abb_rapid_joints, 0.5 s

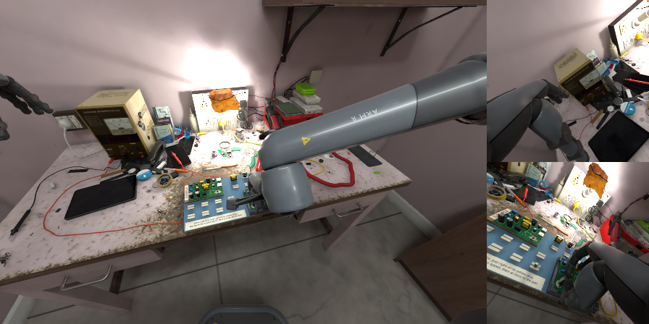R joints 122 62 -107 135 -111 60 -79, 400 -36 61, 1 4 -100, 100 9 1, 0, tips 17 35 107, 25 57 109, 6 45 64, -14 42 56. L joints -15 93 49 109 87 -88 28, 468 500 283, -1 0 -100, -98 -20 1, 96, tips 17 13 122, 29 -106 123, 6 -107 125, -18 -107 121. Torso joints 465. Base. Head 0 43. Camera 133 0 465, 73 0 -68, 0 -100 0
T_ROB_R: MoveAbsJ [122.0,62.4,-107.0,134.9,-111.0,59.7,-78.7], vmax, fine, tool0;
T_ROB_R: g_MoveTo 0.2;
T_ROB_R: Set_thumb [16.8,34.5,107.4];
T_ROB_R: Set_index [24.8,57.1,109.1];
T_ROB_R: Set_middle [5.6,45.4,63.7];
T_ROB_R: Set_ring [-13.5,42.5,56.3];
T_ROB_L: MoveAbsJ [-15.5,92.9,48.5,108.9,87.3,-88.2,27.5], vmax, fine, tool0;
T_ROB_L: g_MoveTo 96.0;
T_ROB_L: Set_thumb [16.9,12.7,121.9];
T_ROB_L: Set_index [29.1,-106.0,123.5];
T_ROB_L: Set_middle [5.6,-106.9,124.6];
T_ROB_L: Set_ring [-18.0,-107.0,121.0];
Set_torso [465.0];
Set_base [0.0,0.0,0.0];
Set_head [0.0,43.0];

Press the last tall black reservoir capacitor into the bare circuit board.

T_ROB_R: MoveAbsJ [121.5,62.3,-107.0,135.3,-112.1,59.7,-77.3], vmax, fine, tool0;
T_ROB_R: g_MoveTo 0.4;
T_ROB_R: Set_thumb [18.0,40.5,104.3];
T_ROB_R: Set_index [24.4,51.6,106.3];
T_ROB_R: Set_middle [5.6,44.9,64.3];
T_ROB_R: Set_ring [-13.3,41.7,57.0];
